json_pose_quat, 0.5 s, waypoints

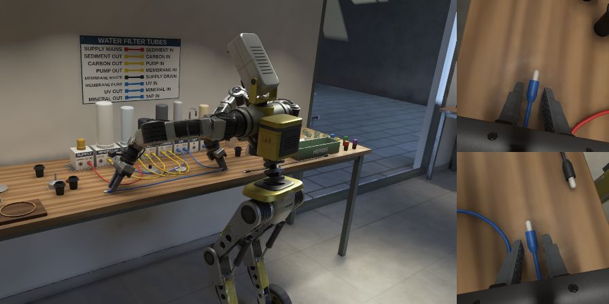R 286 -43 25, -11 -49 -86, -98 21 0, 27. L 388 522 25, 13 48 -87, 97 -26 0, 27. Base. Camera -1009 1350 727, 64 -70 -31, -72 -69 7
{"right": {"position": [0.286, -0.043, 0.025], "rotation": [0.204, 0.608, -0.750, 0.163], "gripper": 0.027}, "left": {"position": [0.388, 0.522, 0.025], "rotation": [0.157, -0.767, -0.588, -0.205], "gripper": 0.027}, "base": [0.000, 0.000, 0.000]}

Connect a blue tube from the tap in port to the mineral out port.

{"right": {"position": [0.284, -0.049, 0.014], "rotation": [0.204, 0.605, -0.752, 0.162], "gripper": 0.000}, "left": {"position": [0.390, 0.527, 0.014], "rotation": [0.156, -0.768, -0.586, -0.206], "gripper": 0.000}}
